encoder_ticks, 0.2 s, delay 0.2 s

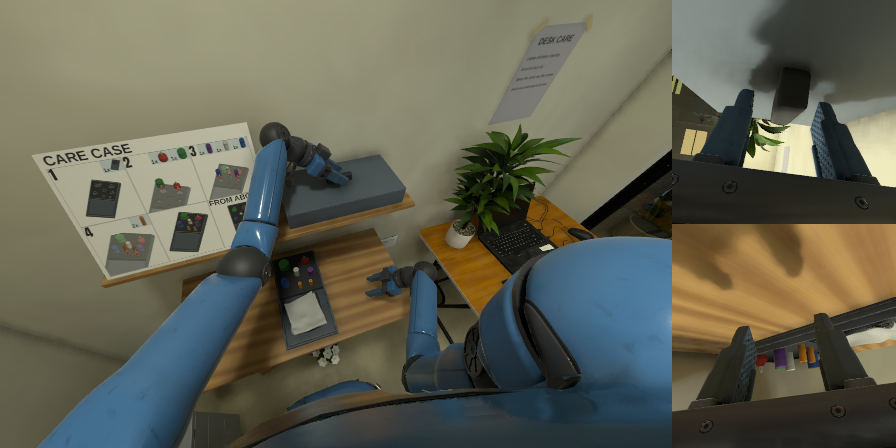R joints 35 -1 86 44 -92 -98, 437 -275 63, 33 62 -71, -88 47 0, 50. L joints -25 59 59 43 -92 -54, 647 -218 454, -1 -75 -67, 100 -1 0, 50. Torso joints 804. Base. Camera 104 -25 905, 61 -20 -77, -32 -95 0
2447,2038,3030,2554,1005,931,50,1761,2714,2718,2534,1004,1436,50,804,0,0,2048

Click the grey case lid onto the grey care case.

2447,2038,3030,2554,1005,931,50,1761,2715,2718,2533,1004,1436,10,803,0,0,2048
